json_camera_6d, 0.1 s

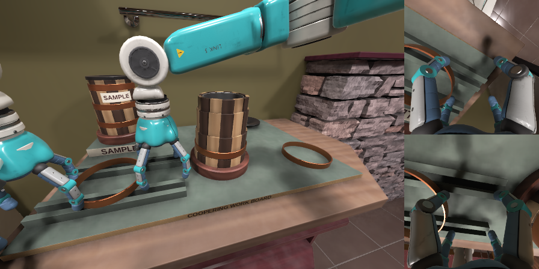R -91 76 318, 0 90 43, 93 16 -33, 101, tips 0 -58 123, 58 0 123, 0 57 123, -57 0 123. L -268 117 230, 1 90 44, -1 44 -90, 102, tips 0 58 123, 57 0 123, 0 -58 123, -58 0 123. Base. Head -24 26. Camera 255, 0 -90 -43
{"right": {"position": [-0.091, 0.076, 0.318], "rotation": [0.363, -0.403, 0.840, 0.932, 0.158, -0.326], "gripper": 0.101, "thumb": [0.000, -0.058, 0.123], "index": [0.058, 0.000, 0.123], "middle": [0.000, 0.057, 0.123], "ring": [-0.057, 0.000, 0.123]}, "left": {"position": [-0.268, 0.117, 0.230], "rotation": [1.000, -0.002, -0.013, -0.011, 0.441, -0.897], "gripper": 0.102, "thumb": [0.000, 0.058, 0.123], "index": [0.057, 0.000, 0.123], "middle": [0.000, -0.058, 0.123], "ring": [-0.058, 0.000, 0.123]}, "base": [0.000, 0.000, 0.000], "head": [-0.426, 0.449]}

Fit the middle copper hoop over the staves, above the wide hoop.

{"right": {"position": [-0.094, 0.078, 0.315], "rotation": [0.361, -0.403, 0.841, 0.933, 0.160, -0.324], "gripper": 0.102, "thumb": [0.000, -0.058, 0.123], "index": [0.057, 0.000, 0.123], "middle": [0.000, 0.058, 0.123], "ring": [-0.057, 0.000, 0.123]}, "left": {"position": [-0.264, 0.116, 0.234], "rotation": [1.000, -0.002, -0.013, -0.010, 0.443, -0.896], "gripper": 0.102, "thumb": [0.000, 0.058, 0.123], "index": [0.057, 0.000, 0.123], "middle": [0.000, -0.057, 0.123], "ring": [-0.058, 0.000, 0.124]}, "base": [0.000, 0.000, 0.000], "head": [-0.427, 0.449]}
